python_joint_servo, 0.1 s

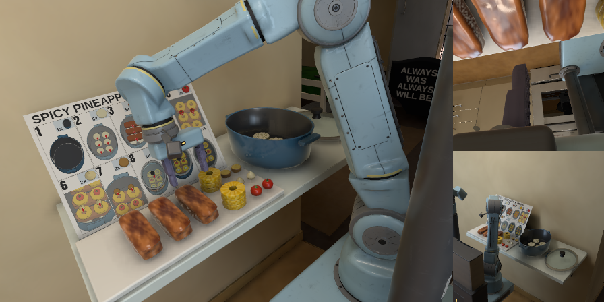R joints -24 12 22 101 -24 90 18, 346 291 130, -18 -1 -98, 1 -100 1, 64. Torso joints 355. Camera -124 479 432, 73 -50 -46, -61 -79 -11
arm.servo_j([-0.422, 0.216, 0.383, 1.755, -0.417, 1.568, 0.318])
arm.gripper.move(0.064)
torso.move(0.355)

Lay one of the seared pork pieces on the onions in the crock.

arm.servo_j([-0.420, 0.217, 0.382, 1.762, -0.414, 1.557, 0.319])
arm.gripper.move(0.060)
